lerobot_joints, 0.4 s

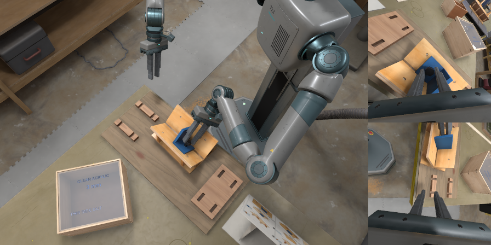R joints 105 47 -124 116 -96 35 -47, 601 -156 186, 25 43 -87, 84 35 41, 29. L joints 59 33 -92 129 -164 111 163, 559 177 104, 66 27 -71, 75 -33 57, 34. Torso joints 846. Base. Camera 772 588 1254, -18 -39 -90, -93 38 2
{"right_j1.pos": 105.2, "right_j2.pos": 46.5, "right_j3.pos": -124.1, "right_j4.pos": 115.6, "right_j5.pos": -95.5, "right_j6.pos": 35.2, "right_j7.pos": -47.1, "right_grip.pos": 23, "left_j1.pos": 59.0, "left_j2.pos": 33.2, "left_j3.pos": -92.0, "left_j4.pos": 129.0, "left_j5.pos": -164.2, "left_j6.pos": 110.5, "left_j7.pos": 163.1, "left_grip.pos": 26, "t1.pos": 845.6, "forward.pos": 0.0, "left.pos": 0.0, "turn_left.pos": 0.0}

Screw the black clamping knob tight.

{"right_j1.pos": 105.2, "right_j2.pos": 46.5, "right_j3.pos": -124.1, "right_j4.pos": 115.6, "right_j5.pos": -95.6, "right_j6.pos": 35.2, "right_j7.pos": -47.0, "right_grip.pos": 23, "left_j1.pos": 59.2, "left_j2.pos": 33.3, "left_j3.pos": -92.4, "left_j4.pos": 128.4, "left_j5.pos": -164.2, "left_j6.pos": 109.8, "left_j7.pos": 163.2, "left_grip.pos": 26, "t1.pos": 845.6, "forward.pos": -0.2, "left.pos": 0.0, "turn_left.pos": 0.0}
